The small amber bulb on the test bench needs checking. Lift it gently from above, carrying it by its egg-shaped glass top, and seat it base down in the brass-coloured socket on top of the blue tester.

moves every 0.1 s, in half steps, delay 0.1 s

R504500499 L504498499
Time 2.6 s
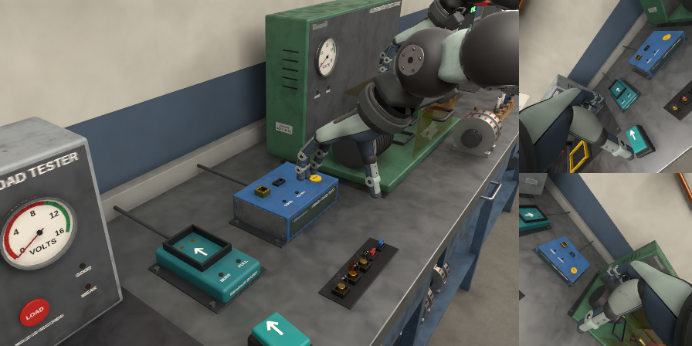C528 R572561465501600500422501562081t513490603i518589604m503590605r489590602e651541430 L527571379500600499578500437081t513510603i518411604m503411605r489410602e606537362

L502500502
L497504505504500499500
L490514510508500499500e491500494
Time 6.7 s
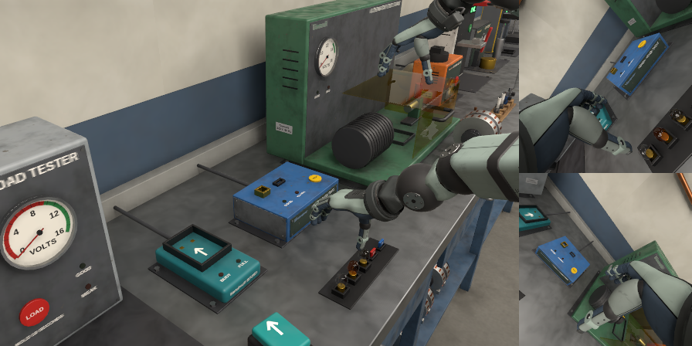C528 R572561465501600500422501562081t513490603i518589604m503590605r489590602e651541429 L536616412483597516571524434069t513502605i518420606m503420605r490420602e585540331

L541538503500492500500t500494500i500502500m500502500r500505500
L535540500500492500500t500499500i500499500m500501500r500501500
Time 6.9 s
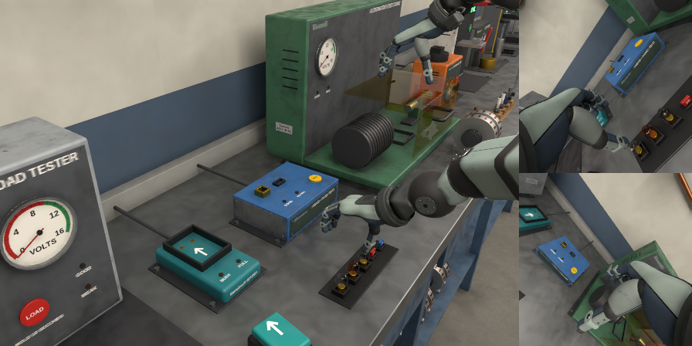C528 R572561465501600500422501562081t513490603i518589604m503590605r489590602e651541429 L540620412482597516573525436056t513495605i518427605m503426605r490426602e586539335

L527536501500494500500t500498500i500502500m500503500r500502500
L518530501500496500500t500489500i500506500
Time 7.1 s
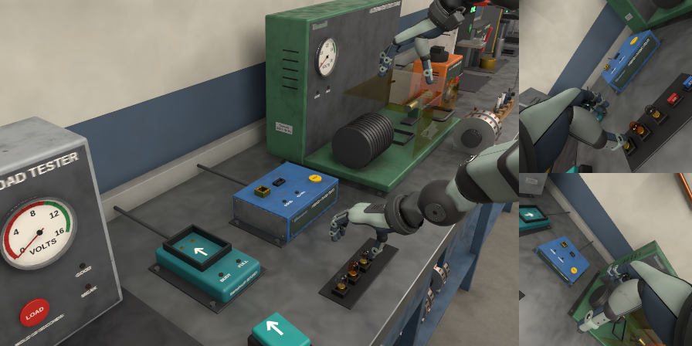C528 R572561465501600500422501562081t513490603i518589604m503590605r489590602e651541429 L544625412481597515575524439056t513494605i518426606m503426605r490426602e587539338

L512524500500498500500t499500500i500499500m500501500r500501500
L506514499500498500500t500501500i500501500m500501500r500501500
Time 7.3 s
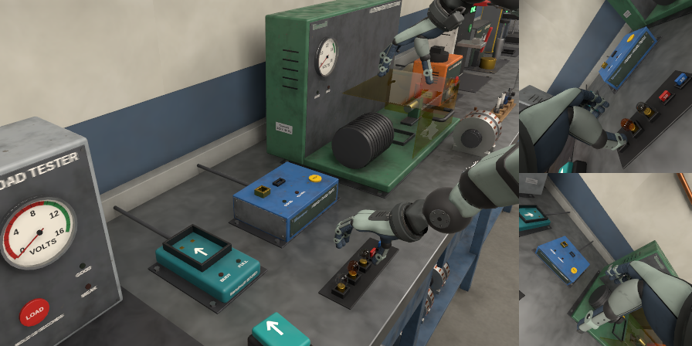C528 R572561465501600500422501562081t513490603i518589604m503590605r489590602e651541429 L545628412481597515575524439048t513489605i518429606m503428605r490428602e586539341

L504506499m500501500
hold
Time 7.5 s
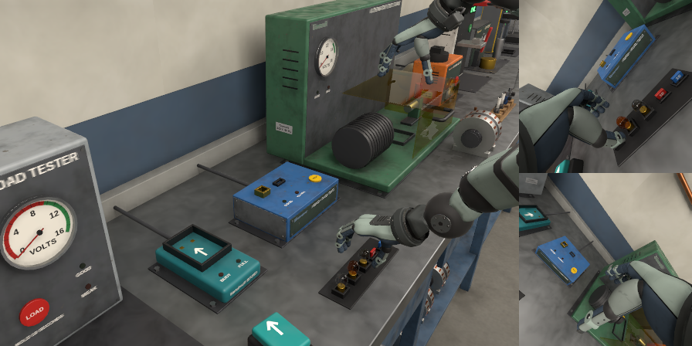C528 R572561465501600500422501562081t513490603i518589604m503590605r489590602e651541429 L545629412481597515576524440051t513492605i518428606m503428605r490428602e586539342

hold
hold
hold
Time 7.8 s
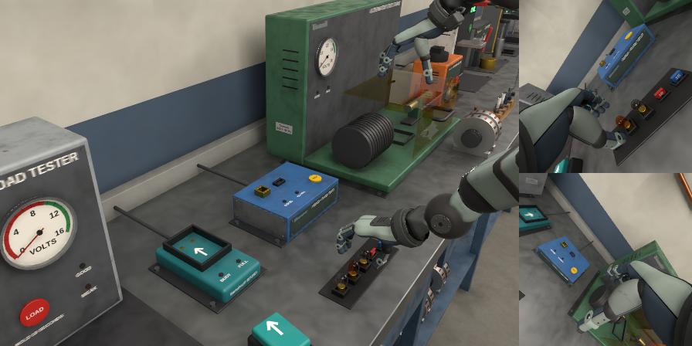C528 R572561465501600500422501562081t513490603i518589604m503590605r489590602e651541429 L545629412481597515576524440051t513492605i518429606m503429605r490428602e586539342

hold
L498510502503500504500t500498500i500502500m500502500r500502500
R504500499 L497522505505500505500t500495500i500505500m500506500r500506500
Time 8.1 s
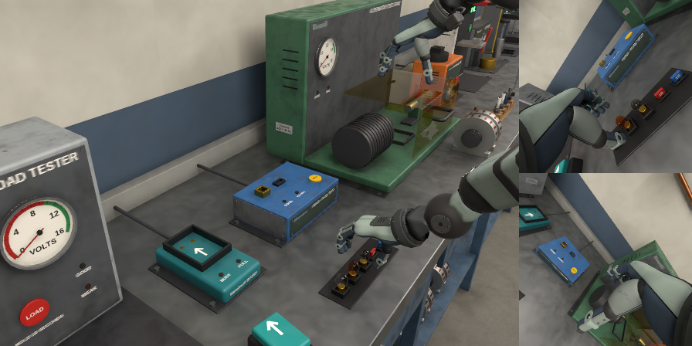C528 R572561465501600500422501562081t513490603i518589604m503590605r489590602e651541429 L545630412480597516576525440050t513492605i518430606m503429605r490429602e586540343

L495532505503500506500t500491500i500508500m500509500r500509500
L493532505503500504500t500489500i500510500m500511500r500511500
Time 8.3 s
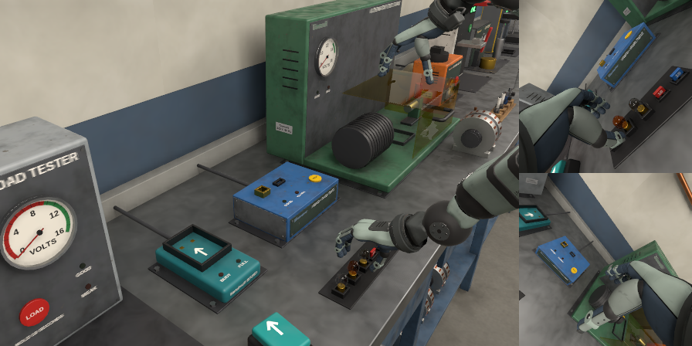C528 R572561465501600500422501562081t513490603i518589604m503590605r489590602e651541430 L544633413478596517575528440041t513488605i518434606m504435605r490434602e584541346

L495526505t500489500i500511500m500511500r500511500
L498518502t500496500i500506500m500505500r500505500
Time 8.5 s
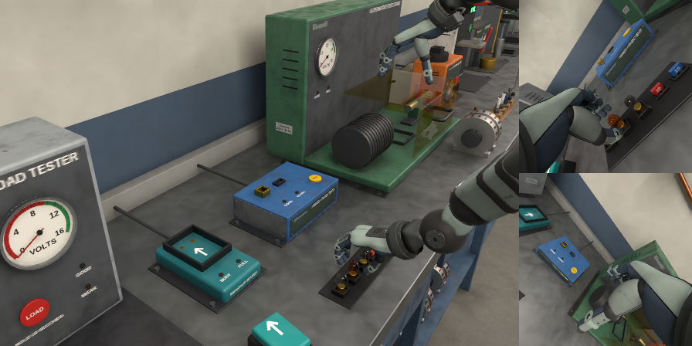C528 R572561465501600500422501562081t513490603i518589604m503590605r489590602e651541429 L543636414478596518575528440027t513481605i518441606m504442605r490441602e582543348

L500508502t500496500i500505500m500504500r500504500
L502502500t500497499i500503499
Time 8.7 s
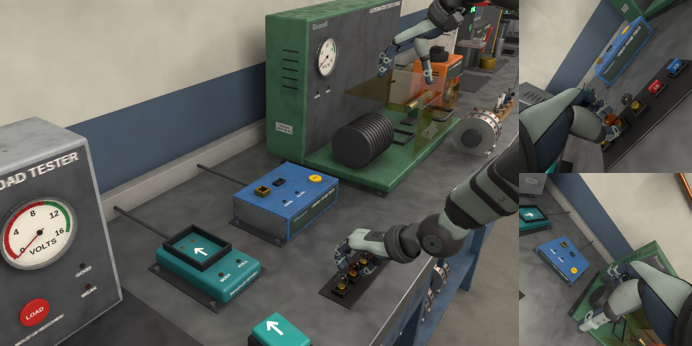C528 R572561465501600500422501562081t513490603i518589604m503590605r489590602e651541429 L543638414478596518575528440021t513478605i518444606m504444606r490444602e581543349

Lt500495499i500504499m500502499
Lm500502499r500506500
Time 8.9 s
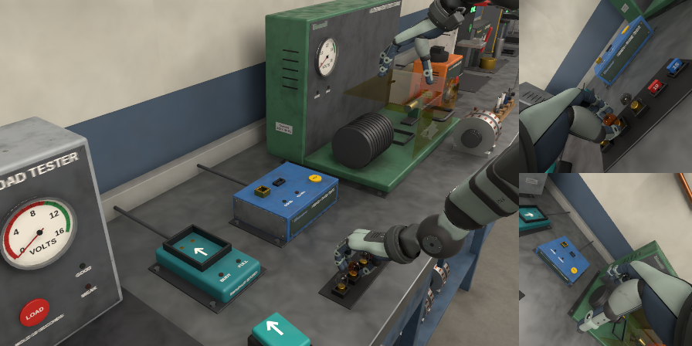C528 R572561465501600500422501562081t513490603i518589604m503590605r489590602e651541429 L543638414478596518575528440020t513478604i518445605m504445605r490445602e581544349

Lr500506500
hold
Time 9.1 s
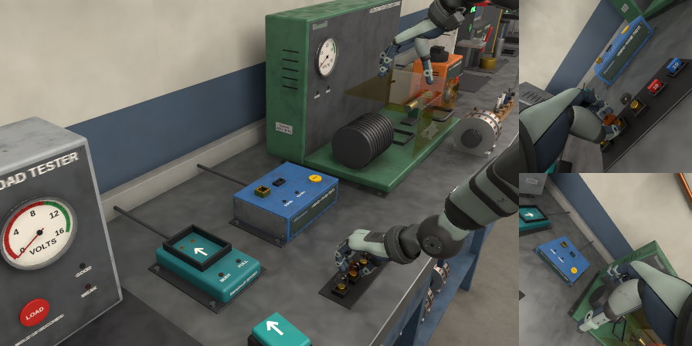C528 R572561465501600500422501562081t513490603i518589604m503590605r489590602e651541429 L543638414478596518575528440020t513478605i518445605m504445605r490449602e581544349

hold
L502488500
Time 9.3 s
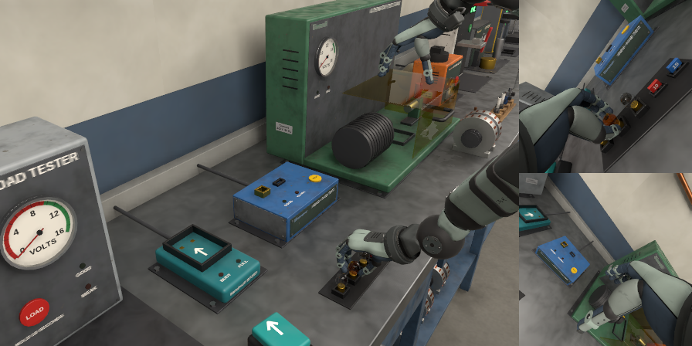C528 R572561465501600500422501562081t513490603i518589604m503590605r489590602e651541430 L543638414478596518575528440020t513478605i518445605m504445605r490451602e581544349

L502474500
L502456502
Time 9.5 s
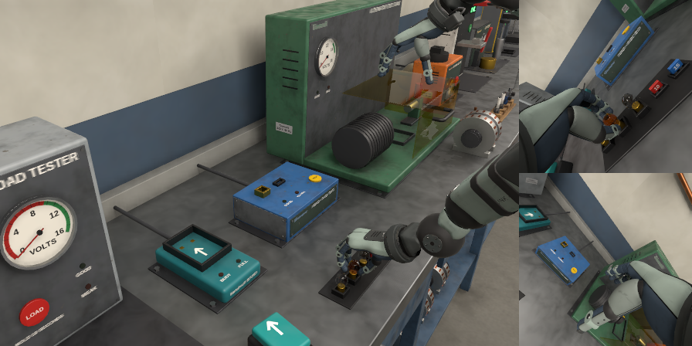C528 R572561465501600500422501562081t513490603i518589604m503590605r489590602e651541430 L543634414478596518575528440020t513478605i518446605m504445605r490451602e582542347

L501440504
L494420511
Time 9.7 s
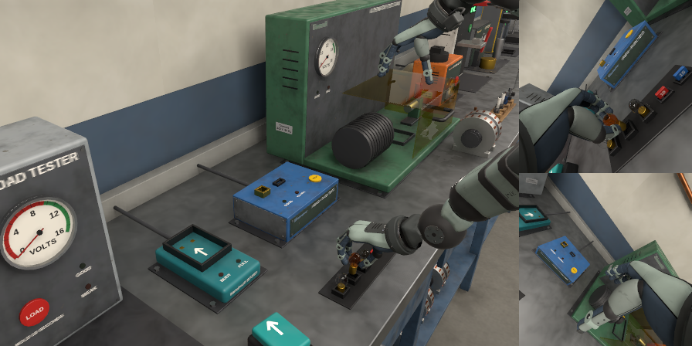C528 R572561465501600500422501562081t513490603i518589604m503590605r489590602e651541429 L543629414478596518575528440020t513478605i518446605m504445605r490451602e585540344

L484408521
L469414540
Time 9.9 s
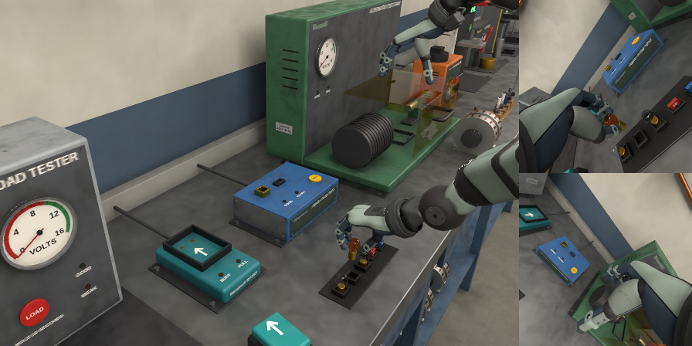C528 R572561465501600500422501562081t513490603i518589604m503590605r489590602e651541429 L541620416478596518575528440020t513478605i518446605m504445605r490451602e589538340

L456430559
L446456573
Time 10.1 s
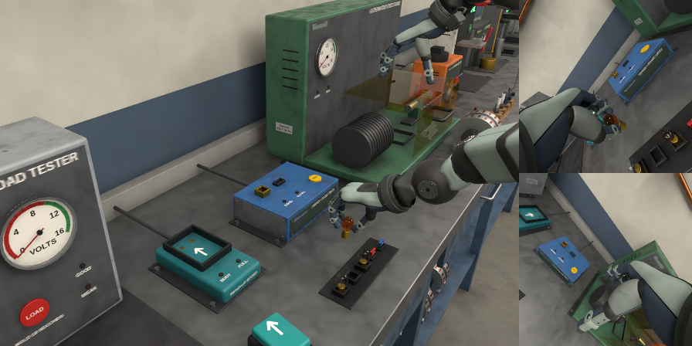C528 R572561465501600500422501562081t513490603i518589604m503590605r489590602e651541430 L535610424478596518575528440020t513478605i518446605m504445605r490451602e589538342

L439478580
L438492582
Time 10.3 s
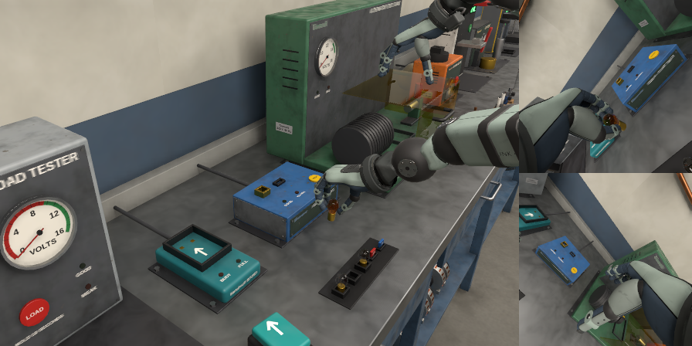C528 R572561465501600500422501562081t513490603i518589604m503590605r489590602e651541430 L528609433478596517575528440020t513478605i518446605m504445605r490451602e586540349

L438496582
L437498580
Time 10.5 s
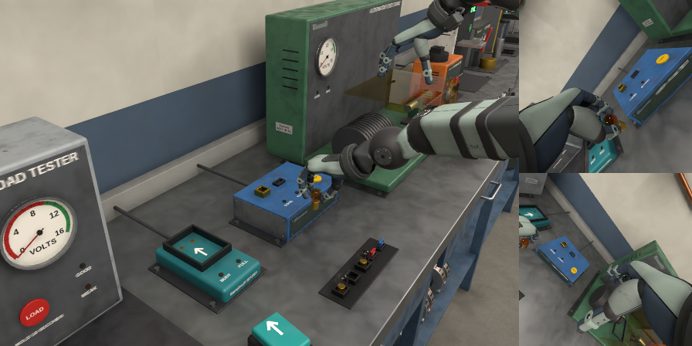C528 R572561465501600500422501562081t513490603i518589604m503590605r489590602e651541430 L523609440478596517575528440020t513478605i518446605m504445605r490451602e583544358

L438498582
L436498583
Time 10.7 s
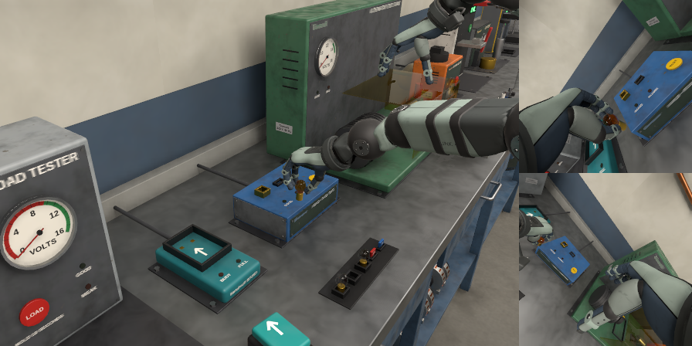C528 R572561465501600500422501562081t513490603i518589604m503590605r489590602e651541429 L516609449479596517575528440020t513478605i518446605m504445605r490451602e580550366

L435500581
L442504575
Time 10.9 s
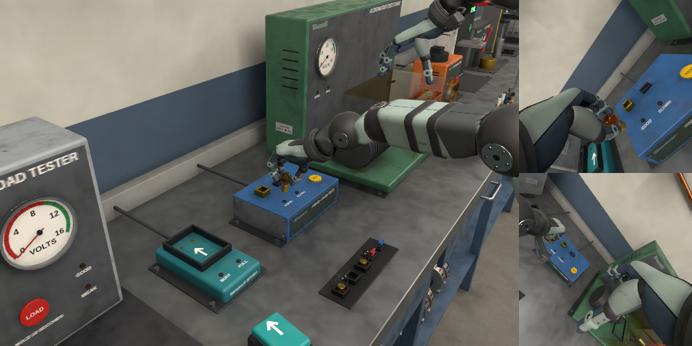C528 R572561465501600500422501562081t513490603i518589604m503590605r489590602e651541429 L509609457479596517575527440020t513478605i518446605m504445605r490451602e577558375

L451508566
L464516547
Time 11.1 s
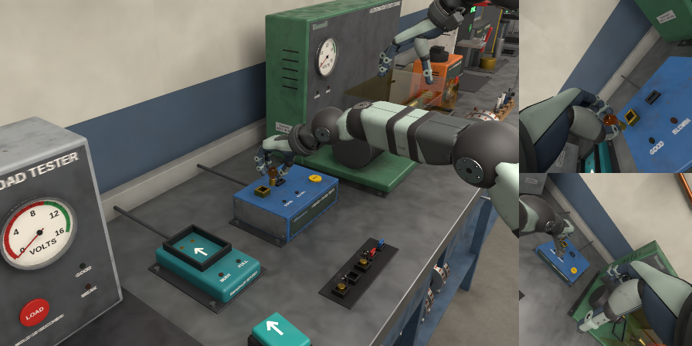C528 R572561465501600500422501562081t513490603i518589604m503590605r489590602e651541429 L503610465479596517575527440020t513478605i518446605m504445605r490451602e575568384

L475520531
L489518516
